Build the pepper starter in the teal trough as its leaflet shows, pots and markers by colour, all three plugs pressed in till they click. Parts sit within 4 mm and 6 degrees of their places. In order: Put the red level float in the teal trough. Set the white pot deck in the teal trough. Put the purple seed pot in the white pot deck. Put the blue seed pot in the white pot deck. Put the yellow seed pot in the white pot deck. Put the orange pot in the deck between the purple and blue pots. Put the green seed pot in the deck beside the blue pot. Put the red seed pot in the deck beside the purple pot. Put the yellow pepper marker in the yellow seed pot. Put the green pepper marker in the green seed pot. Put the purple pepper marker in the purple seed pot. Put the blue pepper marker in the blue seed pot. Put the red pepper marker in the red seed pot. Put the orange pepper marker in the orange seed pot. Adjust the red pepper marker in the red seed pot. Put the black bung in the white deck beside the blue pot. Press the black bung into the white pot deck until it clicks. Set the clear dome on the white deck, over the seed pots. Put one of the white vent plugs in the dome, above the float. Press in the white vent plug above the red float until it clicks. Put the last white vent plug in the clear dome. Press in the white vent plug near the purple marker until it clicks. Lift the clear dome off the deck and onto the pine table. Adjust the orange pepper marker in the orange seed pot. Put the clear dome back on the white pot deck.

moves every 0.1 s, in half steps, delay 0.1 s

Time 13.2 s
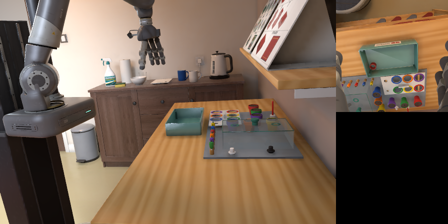C516 R475528578500600500535500594152t500408676i530590678m500590678r470590678e415435504

hold
B500500498
B500500492
B500500484
B500500477
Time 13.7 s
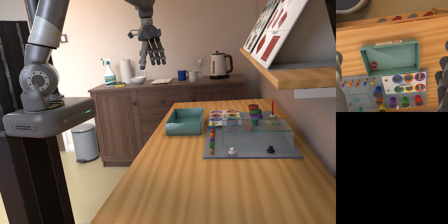C516 R477528577500600500537500593152t500408676i530590678m500590678r470590678e415435503

R501500498 B500500470
B500500463
B500500456
R500500497 B500500449
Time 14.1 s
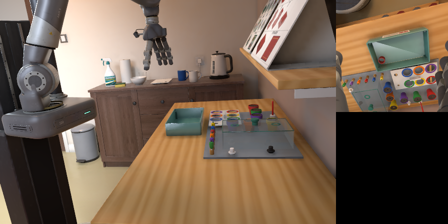C516 R486528563500600500547500588152t500408676i530590678m500590678r470590678e416435498

B500500444
R501498498 B500500439
B500500434
B500500429
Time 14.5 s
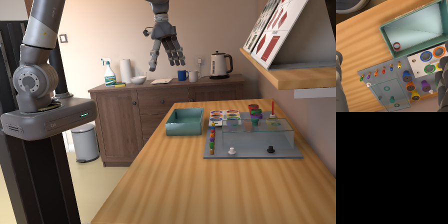C516 R496528544500600500561500579152t500408676i530590678m500590678r470590678e416435491

R498500499 B500500426
B500500423
B500500421
B500500419
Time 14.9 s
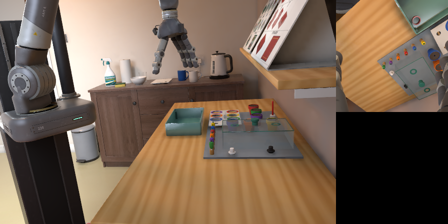C516 R505528509500600500580500561152t500408676i530590678m500590678r470590678e414435478

B500500419
B500500418
B500500419
B500500420
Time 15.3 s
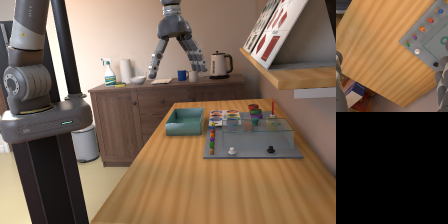C516 R505528478500600500591500542152t500408676i530590678m500590678r470590678e410435470

R498500499 B500500422
B500500424
B500500428
B500500432
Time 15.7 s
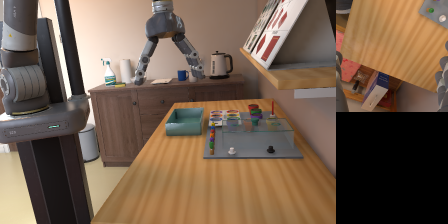C516 R497528446500600500598500519152t500408676i530590678m500590678r470590678e403435461

B500500437
B500500442
R502500501 B500500447
B500500453
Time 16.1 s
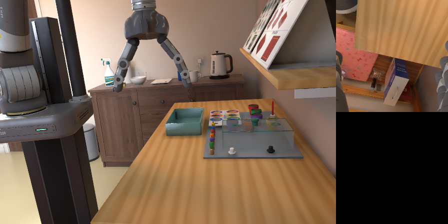C516 R486528423500600500600500500152t500408676i530590678m500590678r470590678e396435455

B500500460
B500500467
B500500474
R500498503 B500500481
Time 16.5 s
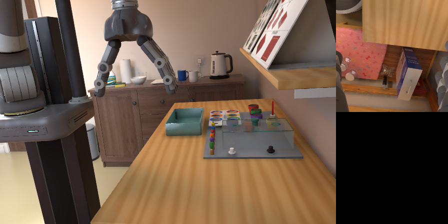C516 R477528409500600500599500487152t500408676i530590678m500590678r470590678e390435451

B500500489
R500500503 B499500496
B492500500
B480500501
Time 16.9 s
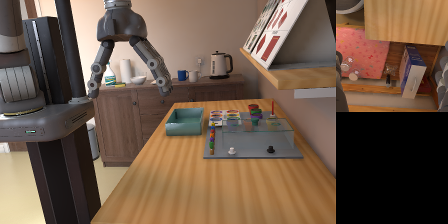C516 R475528407500600500599500485152t500408676i530590678m500590678r470590678e389435451

B467500500
B456500500
B447500500
B441500500
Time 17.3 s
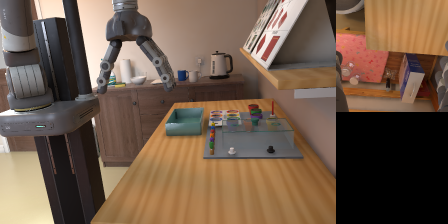C516 R477528423500600500599500485152t500408676i530590678m500590678r470590678e392435464

B439500500
B440500499
B443500499
B449500500
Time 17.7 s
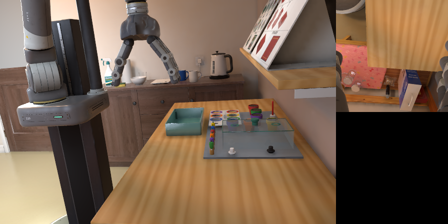C516 R481528450500600500599500485152t500408676i530590678m500590678r470590678e395435490

B459500500
B470500500
B483500500
B494500501
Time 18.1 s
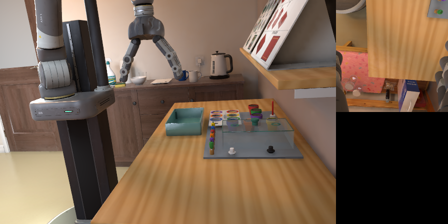C516 R484528467500600500599500485152t500408676i530590678m500590678r470590678e398435510

B500500507
R500500497 B501500517
B500500527
R502500504 B500500536
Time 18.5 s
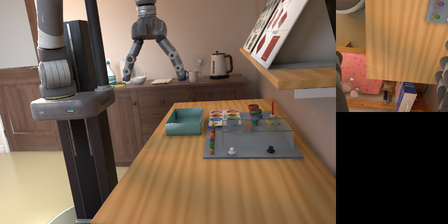C516 R487528470500600500599500488152t500408676i530590678m500590678r470590678e399435511

B500500544
B500500552
B500500559
R500498503 B500500565
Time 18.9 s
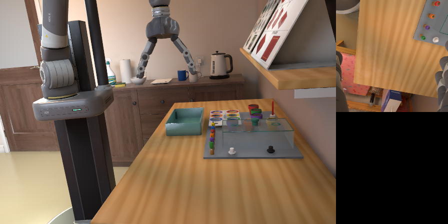C516 R498528487500600500600500503152t500408676i530590678m500590678r470590678e405435514

B500500570
B500500574
B500500577
B500500579
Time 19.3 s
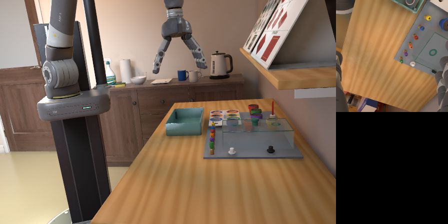C516 R509528515500600500597500525152t500408676i530590678m500590678r470590678e413435520

R500500500 B500500579
B500500578
B500500576
B500500572
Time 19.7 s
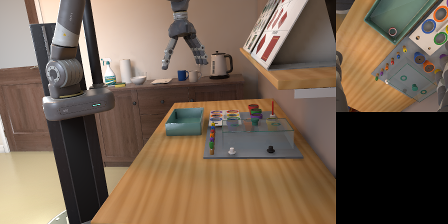C516 R515528548500600500588500547152t500408676i530590678m500590678r470590678e419435530

B500500568
B500500563
B500500557
B500500549
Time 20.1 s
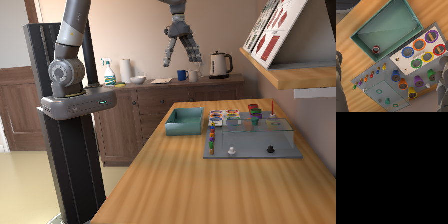C516 R513528576500600500577500564152t500408676i530590678m500590678r470590678e423435539

B500500541
R500500497 B500500532
B500500523
B500500513
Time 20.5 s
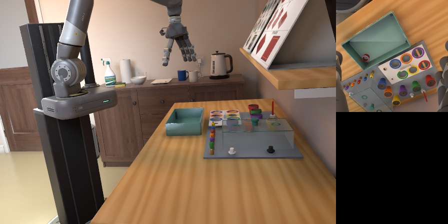C516 R509528591500600500568500573152t500408676i530590678m500590678r470590678e425435545

R500500497
hold
hold
hold
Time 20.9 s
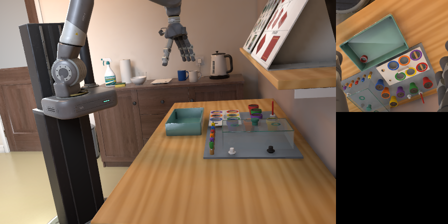C516 R508528593500600500567500574152t500408676i530590678m500590678r470590678e425435546

hold
Ri500504499r500504499
Ri500514494r500514494
Ri500522488r500522488
Ri500520488r500520488
Ri500516489r500516489
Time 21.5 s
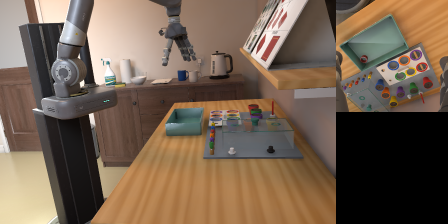C516 R508528593500600500567500574152t500408676i530602673m500590678r470602673e425435546

Ri500515489r500515489
Ri500511491r500511491
hold
Rt500502500m500499500
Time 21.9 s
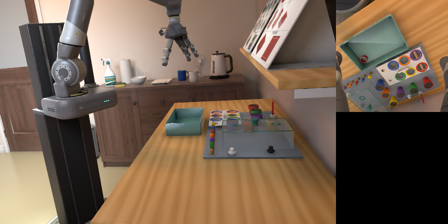C516 R508528593500600500567500574152t500407676i530622659m500590678r470622659e425435546

R508504496498500499500t500510500m500490500
R520510493498500496500t500512500m500488500
R541520489493498492500t500511499m500489499
R559530485490496487500t500509499m500490499
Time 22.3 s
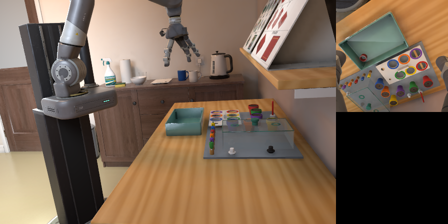C516 R511529592501600499567500574142t500415677i530625657m500581679r470625657e426436546

R576540480485496481500t500507500m500489500
R584546476481496475500t500507500m500488500
R588546477480496470500t500507500m500488500
R590546478479494469500t500507500m500488500
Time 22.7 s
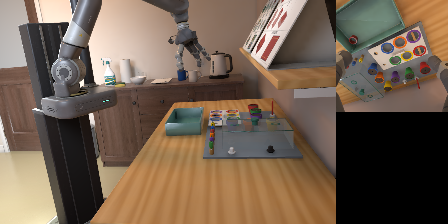C516 R527537587514598488565500576120t500425676i530625657m500568678r470625657e435440548

R588546477477492467500t500507500m500488500
R587546476478492466500t500508500m500488500
R587546476480492464500t500509500m500488500
R588548477481492465500t500509500m500488500
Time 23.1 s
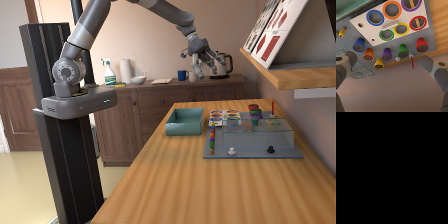C516 R550549581540588472561497579095t500434676i530625657m500552678r470625657e446448555

R588550477483492467500t500510499m500488500
R591550474482492468500t500510500m500488500
R592548475485494471500t500510500m500488500
R592548475488494476500t500509500m500488500
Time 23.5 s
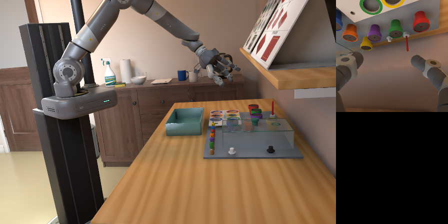C516 R568558576557574465557495582073t500443676i530625657m500540678r470625657e453455561

R593548473492496484500t500511500m500488500
R596546473t500512500m500490500
R597542471t500512500m500495500
R597540471500498497500t500512500m500496500
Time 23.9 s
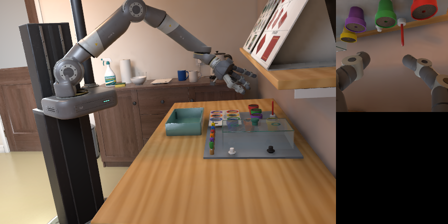C516 R591570569566565462555494584045t500456676i530625657m500525678r470625657e469475565

R593532473t500512500m500498500
R584524479t500513500
R565514484t500502499m500497499
R544506488t500511497i500496504m500482494r500496504
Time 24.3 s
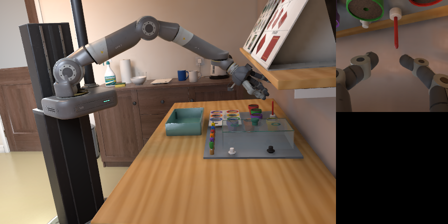C516 R609576565566565462554494584031t500468676i530625657m500522678r470625657e478490563

R525500494t500505500i500500501m500501500r500500501
Rt500510498i500497502m500490497r500497502
Rt500502501i500500499m500509503r500500499
Rt500500501i500503497r500503497
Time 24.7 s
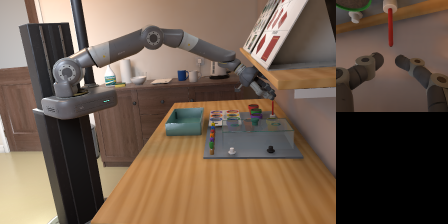C516 R615577563566564462554494584017t500476675i530623659m500516676r470623659e481498562

Ri500503497r500503497
Ri500503497m500504501r500503497
Ri500503497r500503497
R502500501i500503497r500503497
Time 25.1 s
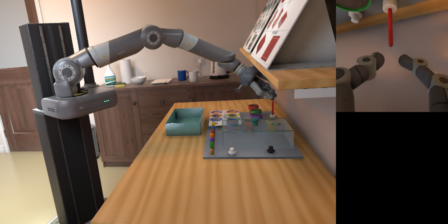C516 R615577563567564462554494584022t500476676i530619662m500521678r470619662e481498562

Ri500507494r500507494
R499500502
Ri500508493r500508493
Ri500503497r500503497
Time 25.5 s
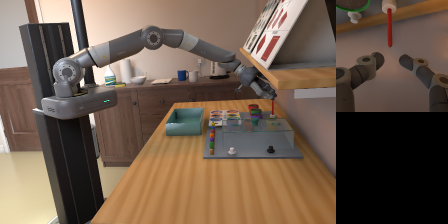C516 R615577563567564462554494584023t500475676i530622660m500522678r470622660e481498562

R500502497
R498512496
R498522496
R500530497
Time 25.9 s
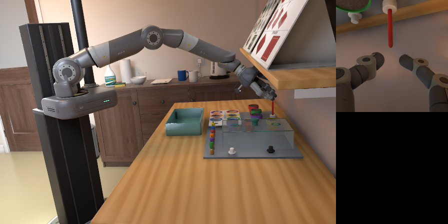C516 R615578563567564462554494584023t500475676i530624657m500522678r470624657e481498562

R500530500t500501500m500498500
R500528500t500504499i500496503m500494498r500496503
R500522500t500501500i500500501m500499500r500500501
Rt500504499i500498502m500495499r500498502
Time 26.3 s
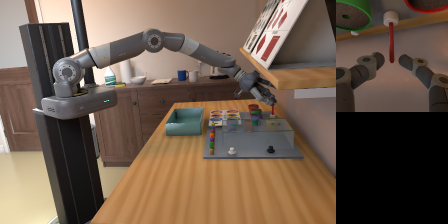C516 R615585563567564462554494584018t500477676i530623659m500519677r470623658e482503563

Rt500501500i500503498m500502501r500503498
R498498499m500500501
Rt500504501m500497501r500501499
hold
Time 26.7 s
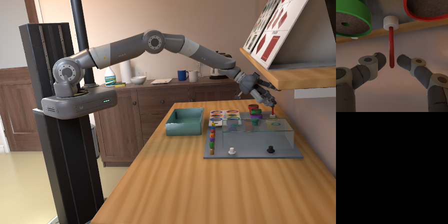C516 R615586563567564462554493584017t500478675i530625657m500519678r470625657e482503563

R500500500t500505500m500494500
Rt500506500m500494500
Rt500506500m500494500
Rt500505500m500494500
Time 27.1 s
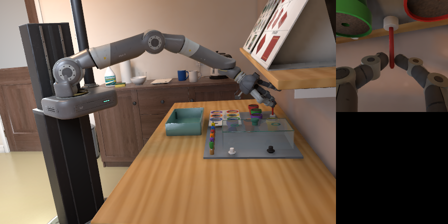C516 R615586563567564462554494584007t500483676i530625657m500513679r470624657e482503563

Rt500502499i500499501m500495498r500499501
Rt500503498i500495504m500492496r500493506
Ri500493506m500493496
Ri500492506r500492506
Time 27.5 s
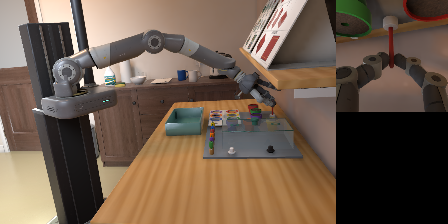C516 R615586563567564462554493584004t500484676i530624658m500512679r470623659e482503563

Ri500492506r500492506
Ri500492506r500492506
Ri500492505r500492505
R500488500i500493504
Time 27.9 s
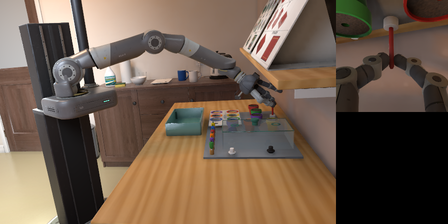C516 R615586563567564462554494584004t500484676i530614666m500511678r470613666e482503563

R498474499
R492454497i500497502r500498501
R484436495500502500500
R456436492500506500500e473420489
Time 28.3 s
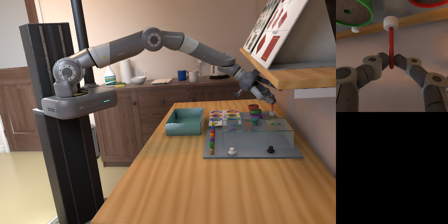C516 R614579562567564462554493584004t500484676i530607670m500511678r470607670e480495562

R422452483500510500500
R403468476500512500500
R395482475500514500500
R394492477500516503500
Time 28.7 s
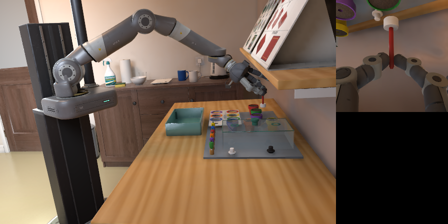C516 R600570559565564459558493581004t500484676i530606671m500511678r470606670e472478561

R394494474500518503500
R394494474499520502500
R394494474499520502500
R394494477499520502500
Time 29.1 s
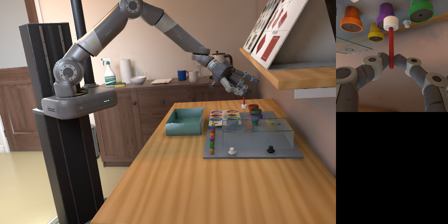C516 R576568553560564451568493573004t500484676i530606671m500511678r470606670e461463563

R395494475500520503500
R395494475500520503500
R395496475499520502500
R393496476499518502500
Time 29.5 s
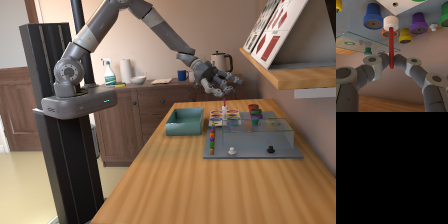C516 R553566548552564444577493564004t500484676i530606671m500511678r470606670e450453563

R395498475499516502500
R395508475499516502500
R398522475499516502500
R423542482500512503500
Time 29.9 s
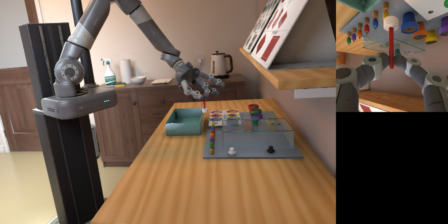C516 R529566543546564438584493554004t500484676i530606671m500511678r470606670e440445563

R453560489
R479560494499504502500
R493546500
R497524500
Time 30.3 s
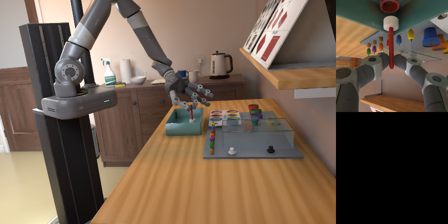C516 R517577540542564435587494550004t500484676i530606671m500511678r470606670e442447565

R498510499
hold
hold
R500502500
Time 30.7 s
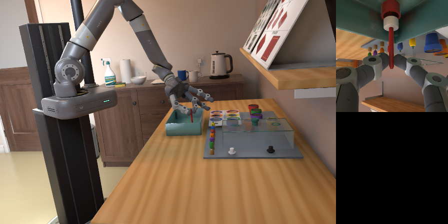C516 R517581540541564435587494549004t500484676i530606671m500511678r470606670e445450566

R501504498
R501508498
R500512500
R500516500
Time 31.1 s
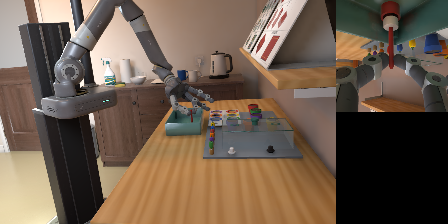C516 R517582540541564435587494549004t500484676i530606671m500511678r470606670e446450566

R500518500
R500518500502498501500
R500518500
R498512499
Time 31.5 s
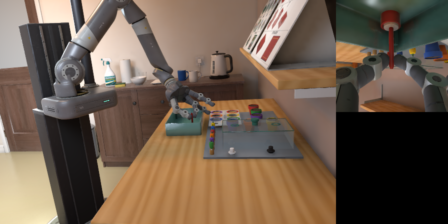C516 R518586540541565436587494550004t500484676i530606671m500511678r470606670e448452567

R500504500
hold
hold
Rt500502499m500497499
Rt500499500m500499500
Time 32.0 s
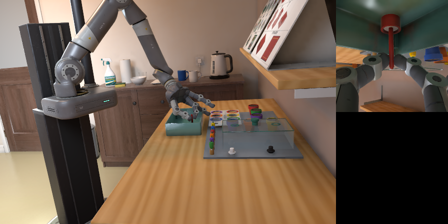C516 R517587540541565436587494550005t500484676i530606671m500512678r470606670e449453568

Rt500498500m500502500
Rt500497500m500503500
Rt500496500m500504500
Rt500495500i500505497m500506500r500505497
Rt500497500i500512492r500512492
Ri500514490r500513491
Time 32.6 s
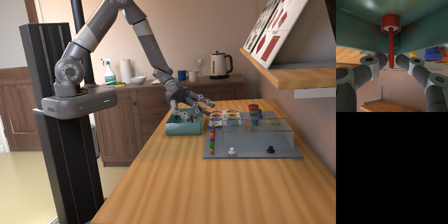C516 R517587540541565436587494550014t500479676i530608669m500517678r470608669e449453568

Ri500512491r500512491
Ri500508493r500508494
Ri500505496r500505496
Ri500503497
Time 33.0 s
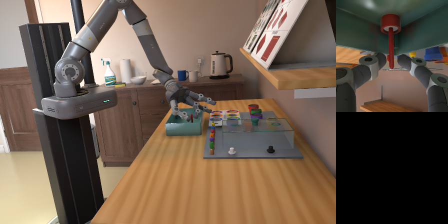C516 R517587540541565436587494550017t500479676i530622659m500519678r470623658e449453568

Rr500501499
Ri500501499
hold
R500494500
R500482500
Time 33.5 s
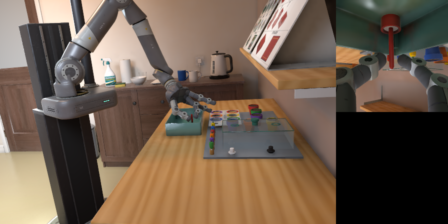C516 R517587540541565436587494550017t500479676i530625657m500519678r470623659e449453568

R498472499
R498468499
R506466505500504500500t500497500m500503500
R519466515502508504500r500502498
